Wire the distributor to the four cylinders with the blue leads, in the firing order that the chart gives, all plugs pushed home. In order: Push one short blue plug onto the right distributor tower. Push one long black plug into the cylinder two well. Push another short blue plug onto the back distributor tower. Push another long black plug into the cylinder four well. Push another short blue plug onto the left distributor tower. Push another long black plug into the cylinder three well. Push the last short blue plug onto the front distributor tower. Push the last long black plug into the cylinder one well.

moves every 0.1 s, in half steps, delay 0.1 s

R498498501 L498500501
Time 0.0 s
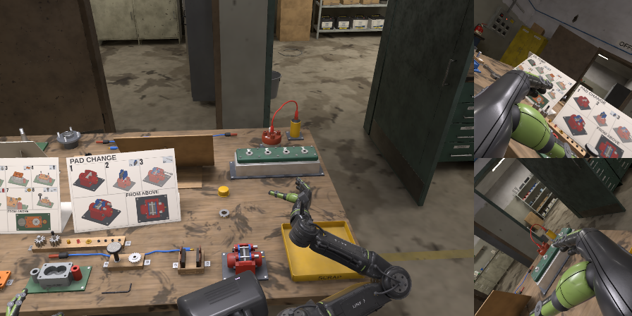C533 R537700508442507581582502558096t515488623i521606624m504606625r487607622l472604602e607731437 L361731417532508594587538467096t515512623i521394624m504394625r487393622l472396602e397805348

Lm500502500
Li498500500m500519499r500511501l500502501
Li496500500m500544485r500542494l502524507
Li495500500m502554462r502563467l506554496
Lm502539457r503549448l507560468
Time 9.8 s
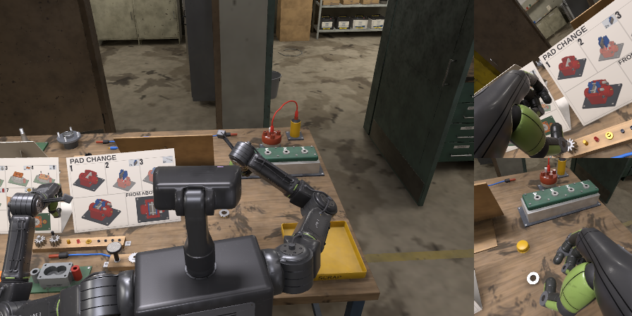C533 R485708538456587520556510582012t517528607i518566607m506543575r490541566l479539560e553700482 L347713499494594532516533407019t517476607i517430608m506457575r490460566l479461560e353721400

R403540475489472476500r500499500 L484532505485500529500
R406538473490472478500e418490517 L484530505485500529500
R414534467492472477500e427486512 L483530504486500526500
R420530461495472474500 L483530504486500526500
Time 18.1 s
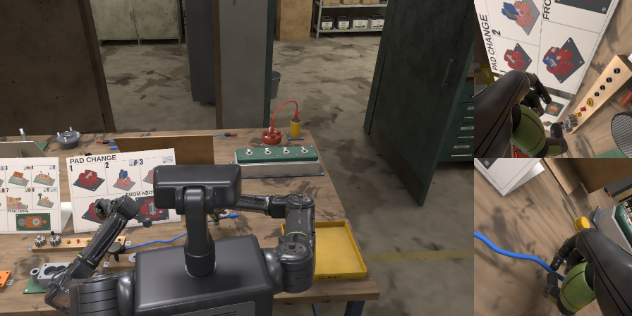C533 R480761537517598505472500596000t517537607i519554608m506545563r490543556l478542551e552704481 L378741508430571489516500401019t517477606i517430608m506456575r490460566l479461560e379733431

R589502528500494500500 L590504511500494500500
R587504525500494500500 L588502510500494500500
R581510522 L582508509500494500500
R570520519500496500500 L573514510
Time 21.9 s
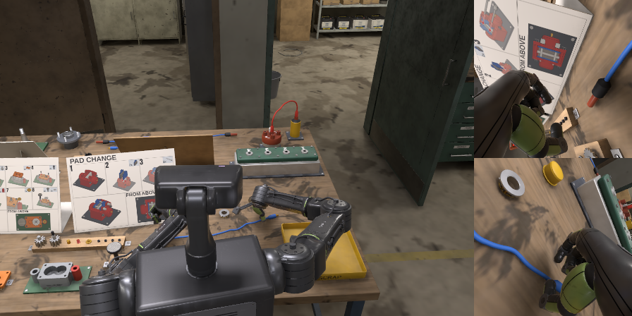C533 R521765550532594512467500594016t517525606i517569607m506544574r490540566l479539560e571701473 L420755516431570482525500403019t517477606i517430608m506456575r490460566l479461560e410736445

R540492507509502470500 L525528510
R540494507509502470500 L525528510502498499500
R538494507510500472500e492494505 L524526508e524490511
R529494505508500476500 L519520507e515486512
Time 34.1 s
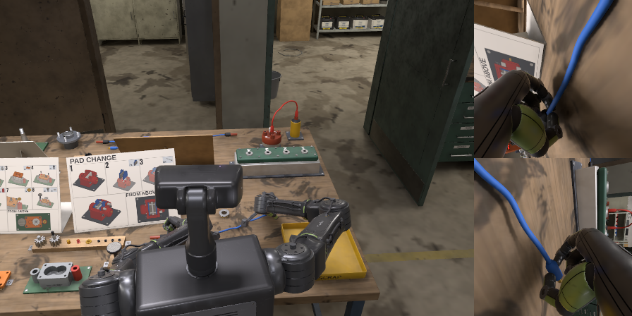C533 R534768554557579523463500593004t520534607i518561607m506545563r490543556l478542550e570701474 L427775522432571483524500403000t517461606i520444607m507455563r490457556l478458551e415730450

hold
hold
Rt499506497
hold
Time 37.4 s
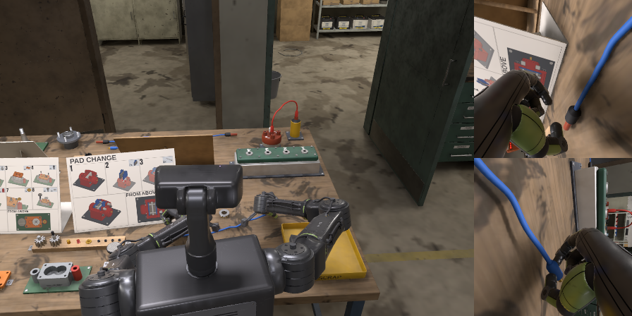C533 R534767554557579523463500593004t518534606i518561607m506545563r490543556l478542550e570701474 L427765522432571483524500403012t517473605i518435606m506457573r490460565l479461558e413727452

L487516492
L482524490500498500500
L480528491
L483528492
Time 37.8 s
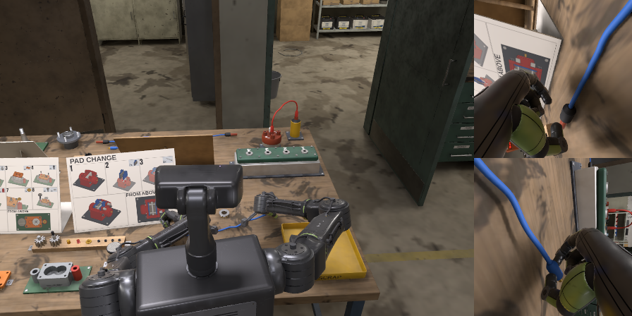C533 R534767554557579523463500593004t518534606i518561607m506545563r490543556l478542550e570701474 L424770521432571482525500403018t517476607i517430607m506456574r490460566l479461559e411729450

L487524492
L494520494
L497518495
L498512497
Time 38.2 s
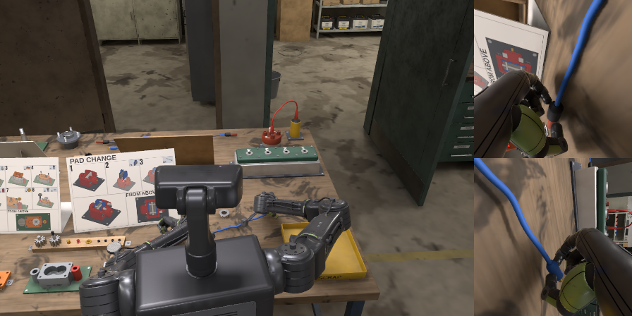C533 R534767554557579523463500593004t518534606i518561607m506545563r490543556l478542550e570701474 L423775520432571482525500403018t517476607i517430607m506456574r490460566l479461559e411731448

L499506498
hold
hold
hold
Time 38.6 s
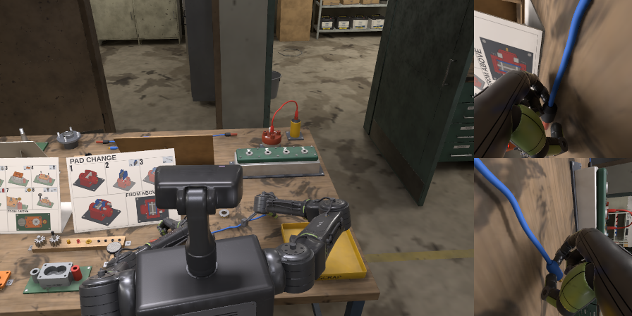C533 R534767554557579523463500593004t518534606i518561607m506545563r490543556l478542550e570701474 L423776520432571482525500403018t517476606i517430607m506457574r490460566l479461559e411731448

Lt500495500i500504501
hold
Li500505500
Li500500499
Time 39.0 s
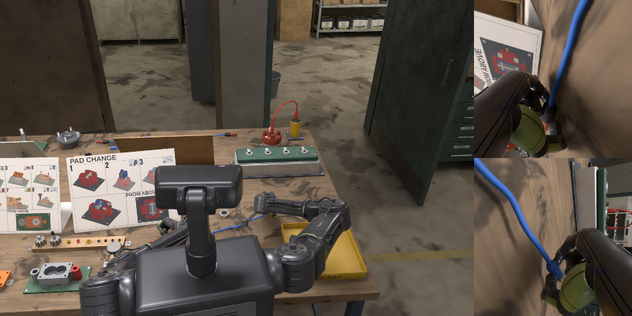C533 R534767554557579523463500593004t518534606i518561607m506545563r490543556l478542550e570701474 L423776520432571482525500403012t517472607i517433608m506457573r490460566l479461559e411731448

Lt500498500
hold
Lt501497500
Rt499506497
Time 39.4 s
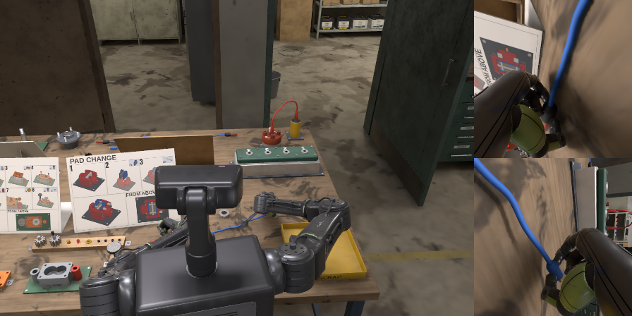C533 R534767554557579523463500593004t518534606i518561607m506545563r490543556l478542550e570701474 L423776520432571482525500403011t517470607i517432608m506457573r490460566l479461559e411731448

Lt501498500
Lt500498500
hold
hold
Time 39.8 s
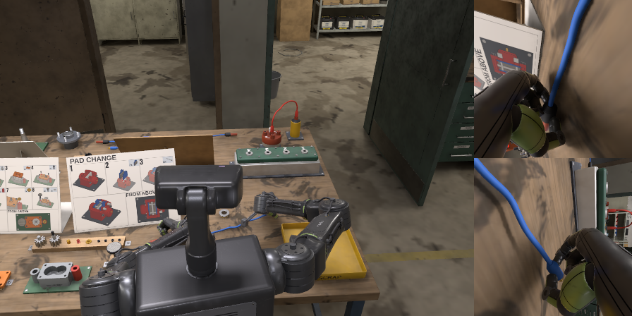C533 R534767554557579523463500593004t517534606i518561608m506545563r490543556l478542550e570701474 L423776520432571482525500403008t517468606i517432608m506457573r490460566l479461559e411731448

Lt501501499i501503499
Lt501495497i501508497m500500498r500500497l500500498
Lt501490494i502513494m500500497l501500497
Lt501489494i502512494m500500497r500500497
Lt501492497i501508497m500500497r500500497l501499497
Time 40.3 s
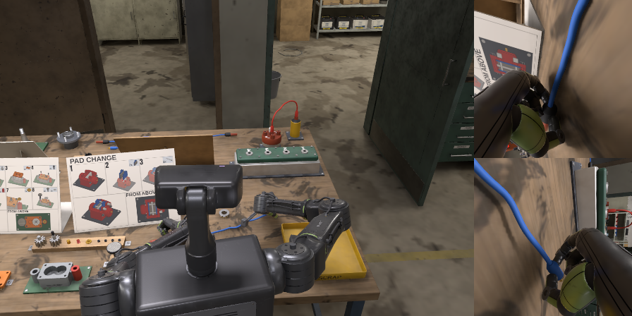C533 R534767554557579523463500593004t517534606i518561608m506545563r490543556l478542550e570701474 L423777520432571482525500403005t517466605i518435606m506457570r490460563l479461556e411732448

Lm500500497
Lt501497499i501504499m500500497r500500497l500500498
L499492498m500500497r500500497l500500498
L501484497m500500497l500500498
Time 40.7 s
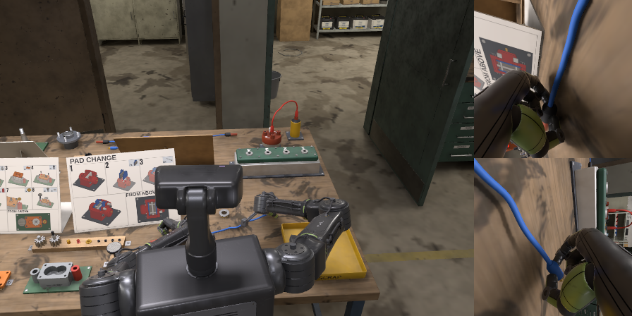C533 R534767554557579523463500593004t517534606i518561608m506545563r490543556l478542550e570701474 L423776520432571482525500403006t518467605i518435607m506457566r491460559l479460553e411731448

L501472497t500495498i500506498m500500497r499499498l500499498
L502466499
L502470499m500499498r500499498l500499499e498484511
L501478497
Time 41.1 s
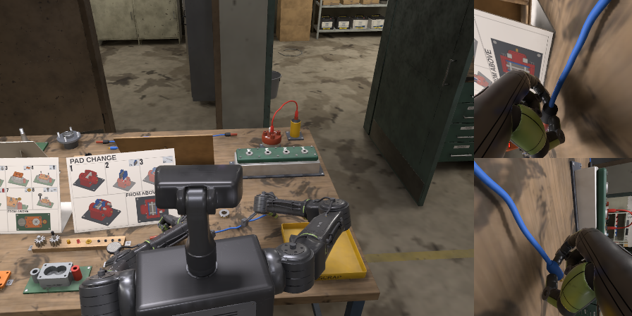C533 R534767554557579523463500593004t517534606i518561608m506545563r490543556l478542550e570701474 L424770520432571482525500403006t518467605i518436607m506456563r490459557l478459552e410729450

hold
Lm500499500r499498499l500499499
hold
hold
R492484491500502507500 L492484498503498493500
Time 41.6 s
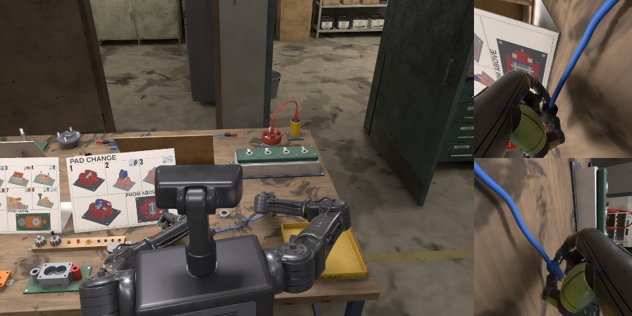C533 R534767554557579523463500593004t517534606i518561608m506545563r490543556l478542550e570701474 L424769520432571482525500403007t518467605i518436607m506455563r490457556l478458551e409729450

R481470486498504516500 L483470499505498485500
R473454480496506524500 L471456500508498476500
R465446475493506530500 L466448498511498469500
R461442473494508535500 L464442499512498466500
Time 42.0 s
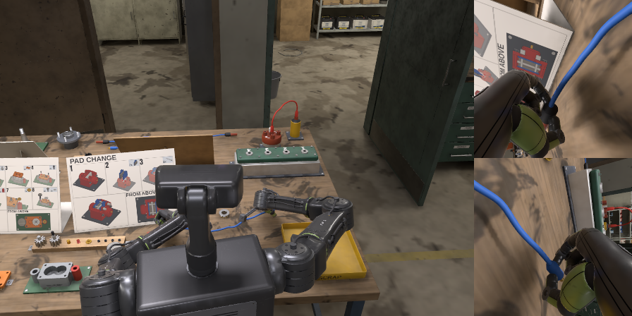C533 R528759550544588519466497594004t517534606i518561608m506545563r490543556l478542550e574698472 L419761521445582485527501404007t518467605i518436607m506455563r490457556l478458551e400728448

R457442471494508535500e518480491 L467440500510498467500t501493497i501507498
R457442471496508534500e516480492 L469438501510498467500t501494498i501506498
R457444471496510534500e513480494 L471440502511498469500t501493497
R453442468494510535500e510488493 L472440501513498468500t501494498
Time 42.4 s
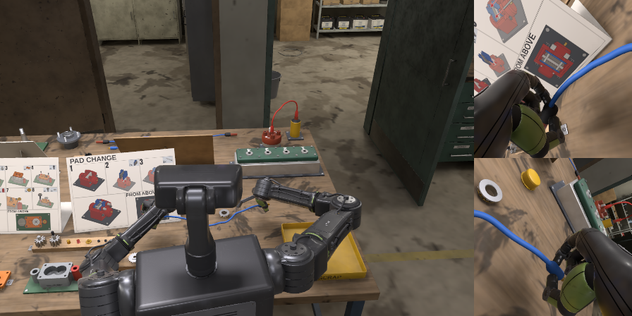C533 R518748544520597514474492596004t516534606i518561608m506545563r490543556l478542550e578694470 L413749522466594492529502404006t517467606i518436607m506455563r490457556l478458551e390726445

R452442467493508533500e508492495 L474436500512498466500i501505498
R451444468493508533500e508492495 L475436502510496467500
R449446466494508535500e507494496 L476438504510496467500t501493497i501507497
R448444467494508535500e503494498 L479434504512498466500t501494498i501506498
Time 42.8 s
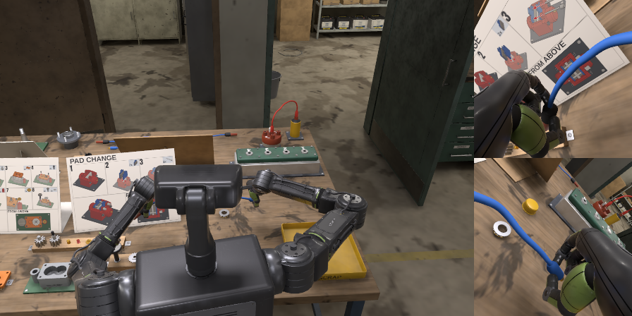C533 R508737538498600509481491598004t516534606i518561608m506545563r490543556l478542550e580692468 L409738523488599499531502405006t518467606i518436607m506455563r490457556l478458551e384724442

R447448465494508535500e500498500 L479438501510498467500i501505498
R442444466496508534500e499494503 L481436500511498469500
R442446466496508534500 L484438501513498468500
R442446466494508535500 L484438501512498466500
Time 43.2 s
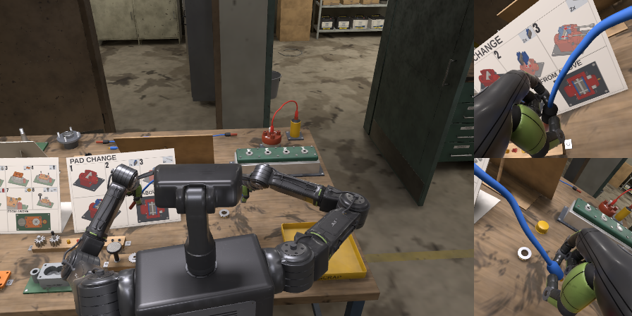C533 R494725530470595506490491599004t516534606i518561608m506545563r490543556l478542550e580691469 L406723524516598508533503406006t518467606i518436607m506455563r490457556l478458551e381722442

R441446464494506535500 L485436503510498467500
R439448465496506534500 L488438503510498467500
R435448466496508534500 L491440501512496466500
R433450467493508533500 L493442500513496468500
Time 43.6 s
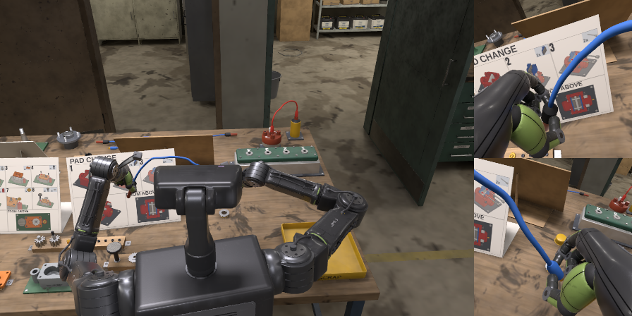C533 R481714523449586504497493600004t516534606i518561608m506545563r490543556l478542550e577692471 L404711526537592515535502406006t518467606i518436607m506455563r490457556l478458551e380720443

R433448467494508535500e474500519 L494442499511498469500
R433446467496508534500e466504522 L494442499510498467500
R433448467496506534500e462510522 L496442500511498469500
R445460474494506528500 L497452499510498475500
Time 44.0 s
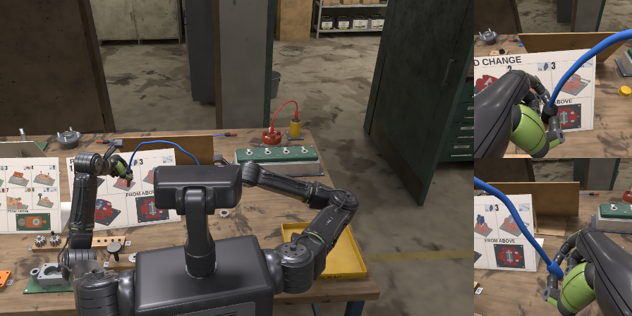C533 R464701515427568505505498600004t517534606i518561608m506545563r490543556l478542550e570693475 L403696526559577525538501407006t518467606i518436607m506455563r490457556l478458551e381719444

R462470482497504521500t501505497i501493496 L499468498507498481500
R481484489 L499484498503500491500
L501492497
Rt501506498i501494497
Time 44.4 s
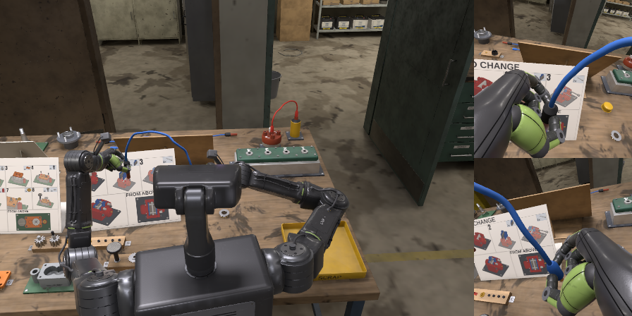C533 R459697513421562505506500600004t517534606i518561607m506545563r490543556l478542550e567694477 L403692527565571527538500408006t518467606i518436607m506455563r490457556l478458551e382719444

hold
hold
R501498497
hold
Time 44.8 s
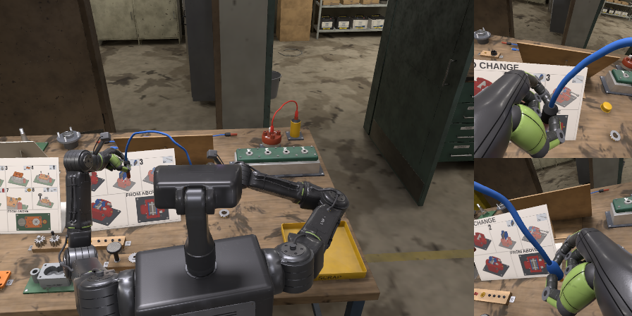C533 R459698513421562505506500600004t517534606i518561607m506545563r490543556l478542550e567695477 L403692527565571527538500407006t518467606i518436607m506455563r490457556l478458551e382719444

R502498496 L503498498
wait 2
L501498497
hold
B499499501
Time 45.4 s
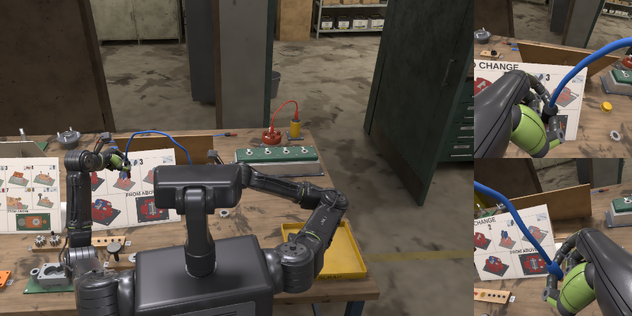C533 R459698513421562505506500600004t517534606i518561607m506545563r490543556l478542550e567695477 L404692527565571527538500407006t518467606i518436607m506455563r490457556l478458551e382719444

B497496502
B495492504
R505498497 B492488506
B488484509
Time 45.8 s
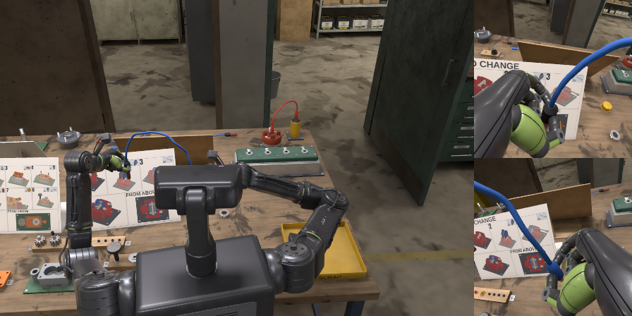C533 R460698512422562504505500600004t517534606i518561607m506545563r490543556l478542550e570695476 L404692525565571527539500408006t518467606i518436607m506455563r490457556l478458551e385719442

B486480511
B483476513
B480472515
B478469517
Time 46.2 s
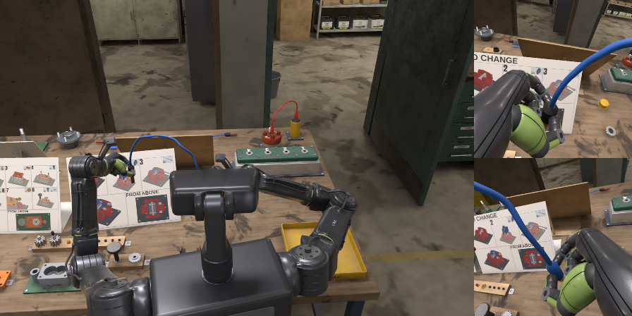C533 R467698506421562501501500600004t517534606i518561607m506545563r490543556l478542550e578695475 L411692516564571530543500410006t518467606i518436607m506455563r490457556l478458551e394719433

B476465519
B474461520
B472458522
B470455524
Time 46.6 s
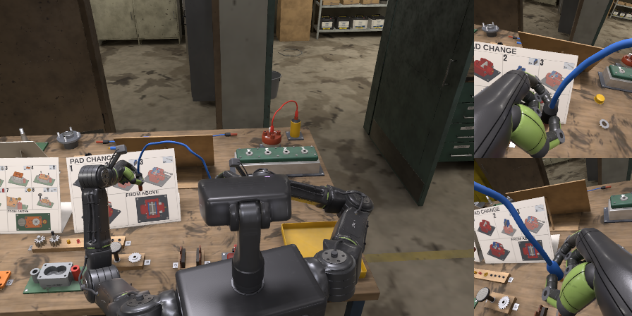C533 R479698497421562496495500600004t517534606i518561607m506545563r490543556l478542550e591695473 L422692505562571534548500412006t518467606i518436607m506455563r490457556l478458551e410719421

B468452526
B465449527
B464448528
B463445529
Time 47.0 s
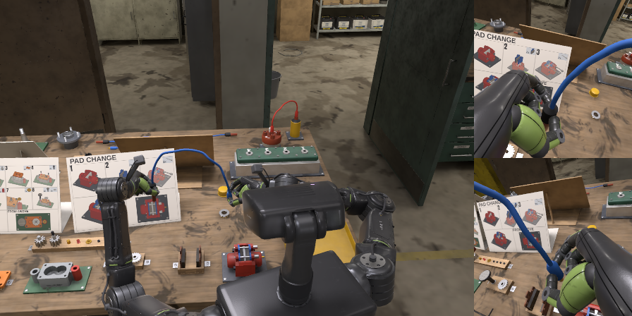C533 R492698489422562491488500599004t517534606i518561607m506545563r490543556l478542550e608695473 L435692492559571538554500416006t518467606i518436607m506455563r490457556l478458551e432719405

B462443530
B461442531
B460440532
B460439532
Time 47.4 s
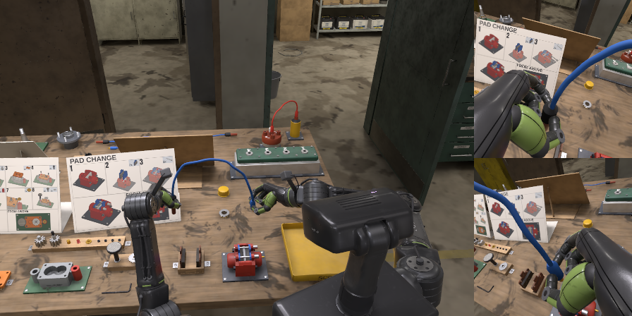C533 R511698479423562483479500598004t517534606i518561607m506545563r490543556l478542550e628695474 L454692477556571544562500421006t518467606i518436607m506455563r490457556l478458551e459719390

B459439532
B458438533
B459438533
B459438533
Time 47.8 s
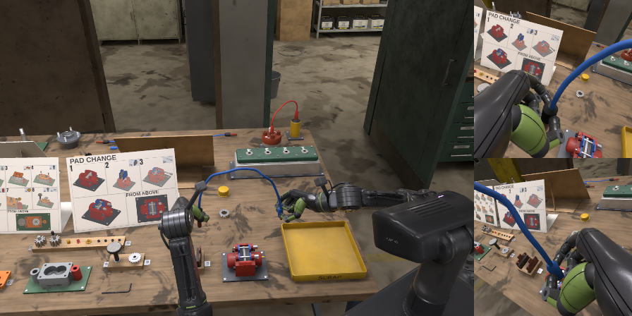C533 R532698470425562476469500595004t517534606i518561607m506545563r490543556l478542550e648695477 L475692462551571549569500428006t518467606i518436607m506455563r490457556l478458551e489719377

B459438533
B459439533
B460441532
B461442531
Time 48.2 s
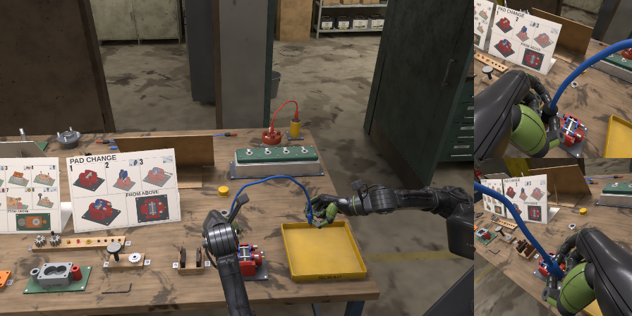C533 R556698463428562467459500591004t517534606i518561607m506545563r490543556l478542550e669695482 L501692449545571554577500436006t518467606i518436607m506455563r490457556l478458551e520719366

B462443530
B463445529
B464447528
B466449527
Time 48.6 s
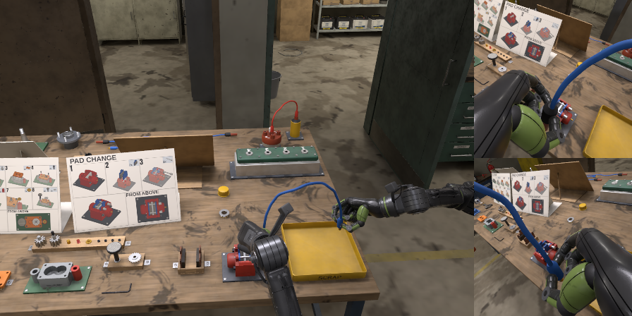C533 R574698460431562462452500588004t517534606i518561607m506545563r490543556l478542550e687695488 L520692441541571558582500442006t518467606i518436607m506455563r490457556l478458551e549719360

B468452526
B469455524
B471458523
B473461521
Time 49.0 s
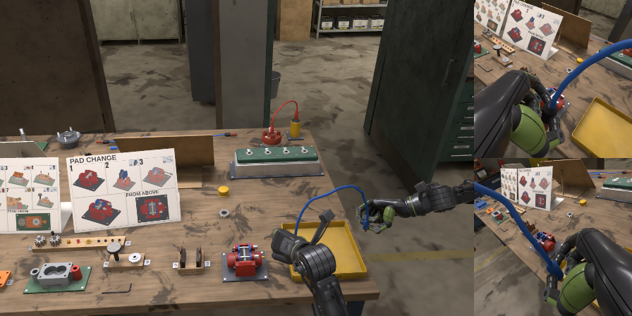C533 R593698458435562456444500583004t517534606i518561607m506545563r490543556l478542550e701695494 L541692435535571561586500450006t518467606i518436607m506455563r490457556l478458551e574719356

B475464519
B478467517
B480471516
B483475513
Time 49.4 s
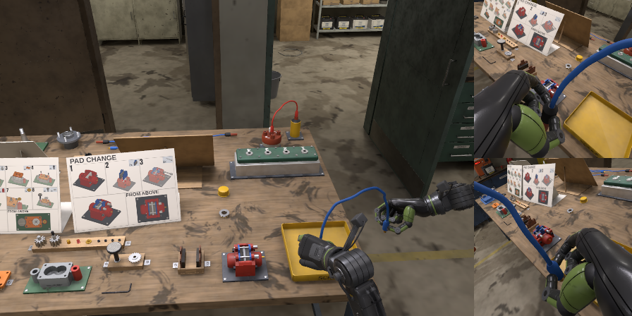C533 R605698457437562453440500580004t517534606i518561607m506545563r490543556l478542550e711695500 L554692432532571563589500454006t518467606i518436607m506455563r490457556l478458551e591719355

B485479511
B488483509
B491488507
B494492505
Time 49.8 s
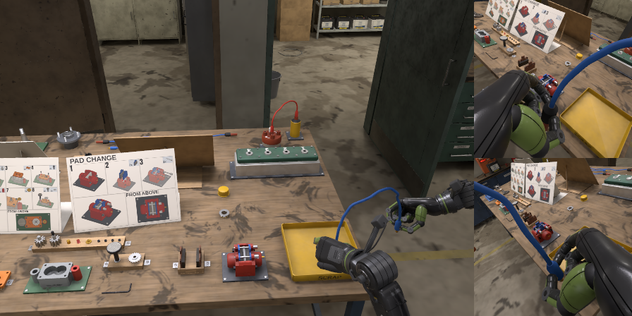C533 R613698457438561451438500578004t517534606i518561607m506545563r490543556l478542550e717695503 L562692430530571564590500457006t518467606i518436607m506455563r490457556l478458551e601719355

B497495503
hold
B502496502
B503492504
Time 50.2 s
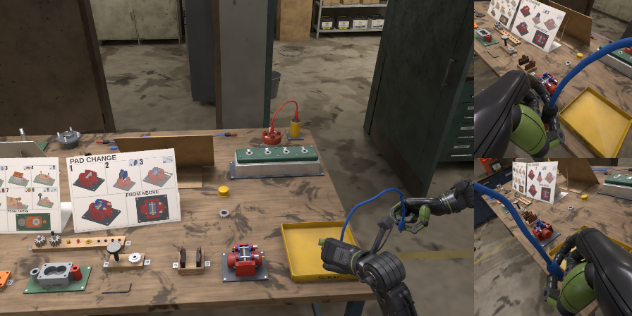C533 R613698457439562451437500578004t517534606i518561607m506545563r490543556l478542550e717695504 L563692430530571564591500458006t518467606i518436607m506455563r490457556l478458551e603719355

B505486506
L508496505500500500500 B506482508
B508477511
B509473513
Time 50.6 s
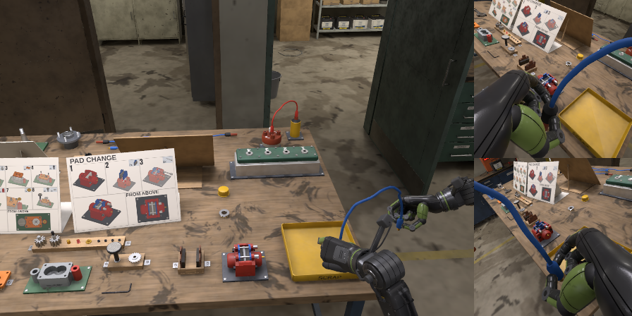C533 R613698461440562449436500577004t517534606i518561607m506545563r490543556l478542550e717695512 L564692433529571565591500459006t518467606i518436607m506455563r490457556l478458551e606719360

B511469515
L502498499 B513465516
B514461518
B516457520
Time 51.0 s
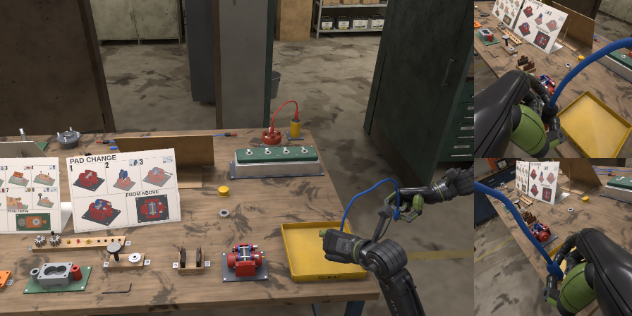C533 R613698473443562446432500573004t517534606i518561607m506545563r490543556l478542550e714695527 L565692442525570566593500464006t518467606i518436607m506455563r490457556l478458551e611719370

B517454522
B518451524
B519447525
B520445526
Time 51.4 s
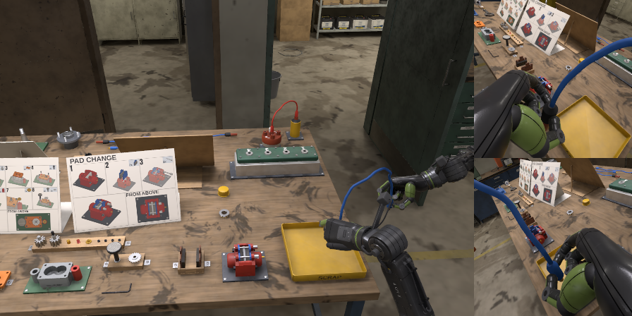C533 R613698488447562442427500568004t517534606i518561607m506545563r490543556l478542550e709695549 L567692453521571568596500471006t518467606i518436607m506455563r490457556l478458551e617719385

B522442528
B523440529
Rt502506497 B523438530
B523437530
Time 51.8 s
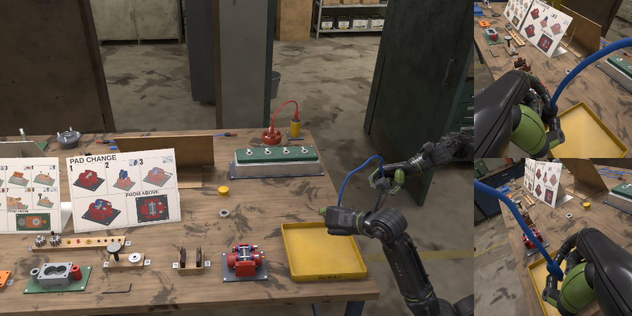C533 R610698506452562438421500561004t518534606i518561607m506545563r490543556l478542550e701695575 L568692468514571569598500480006t518467606i518436607m506455563r490457556l478458551e624719404

B524435531
B525433532
B526432532
B526432532
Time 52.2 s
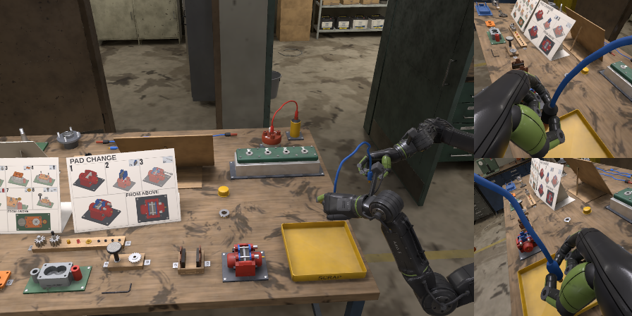C533 R607698523457562434416500554004t519534606i518561607m506545563r490543556l478542550e690695603 L568692481508571570599500488006t518467606i518436607m506455563r490457556l478458551e629719425

B526432532
B525432533
B525432533
B525433532
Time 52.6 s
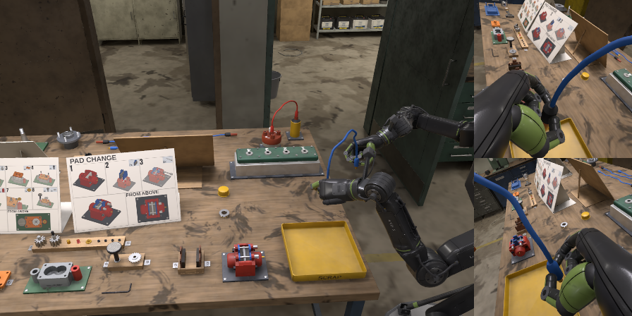C533 R600698543464562430411500546004t519534606i518561607m506545563r490543556l478542550e675695631 L566692498502571571600500498006t518467606i518436607m506455563r490457556l478458551e633719447

B525433531
B525434531
B524437531
B523439529
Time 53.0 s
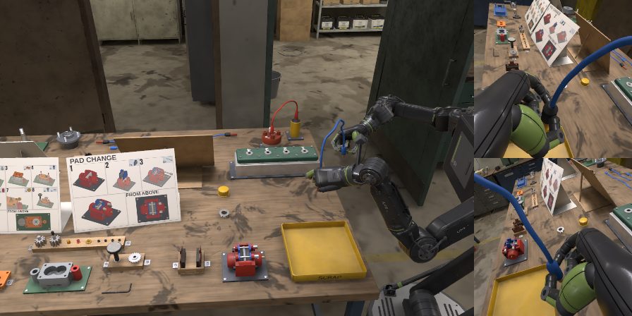C533 R592698564472561426407500536004t519534606i518561607m506545563r490543556l478542550e659695655 L562692515494571570600500509006t518467606i518436607m506455563r490457556l478458551e634719469

B522441528
B521443527
B520446526
B519448525
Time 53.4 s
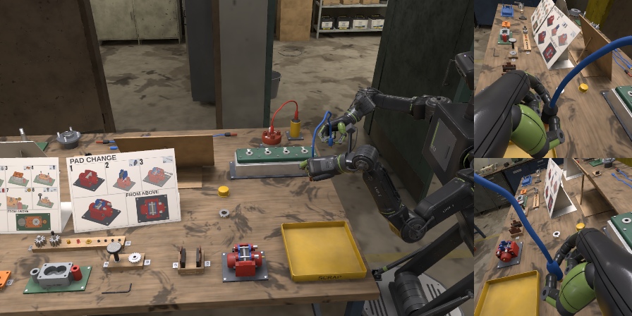C533 R584698577477562425404500529004t519534606i518561607m506545563r490543556l478542550e642695676 L558692526489571570599500516006t518467606i518436607m506455563r490457556l478458551e633719488

B517452523
B516456521
B515459519
B514463518
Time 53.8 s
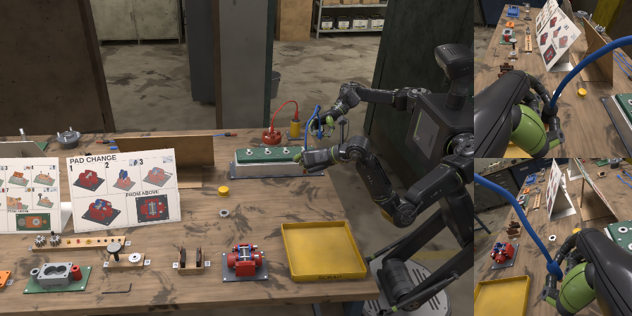C533 R577698589482561423403500522004t519534606i518561607m506545563r490543556l478542550e628695691 L554692537484571569597500523006t518467606i518436607m506455563r490457556l478458551e632719503

B512467516
Rt499506498 B510470514
B509474512
B508479510
